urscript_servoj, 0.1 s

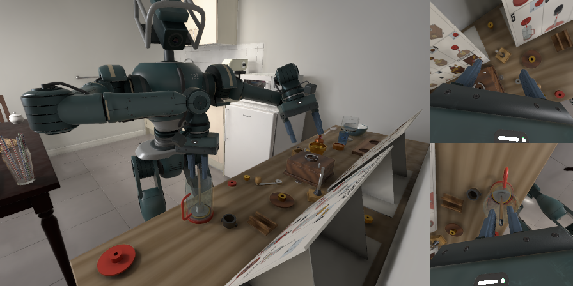R joints 92 29 -90 112 -88 90 125, 388 -63 143, 1 1 -100, -67 -74 -1, 24. L joints 58 61 -39 124 -117 103 19, 458 298 218, 46 8 -88, -41 -87 -29, 80. Torso joints 366. Base. Camera 864 -291 446, -80 47 -37, 51 86 0
servoj([1.6022, 0.4979, -1.5720, 1.9507, -1.5446, 1.5674, 2.1892]) # right
rq_move(199) # right
servoj([1.0074, 1.0620, -0.6828, 2.1658, -2.0433, 1.7942, 0.3247]) # left
rq_move(69) # left
set_torso([0.366])
set_base([0.000, 0.000, 0.0000])

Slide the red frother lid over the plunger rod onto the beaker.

servoj([1.6565, 0.5077, -1.5279, 1.9564, -1.4879, 1.6176, 2.1709]) # right
rq_move(153) # right
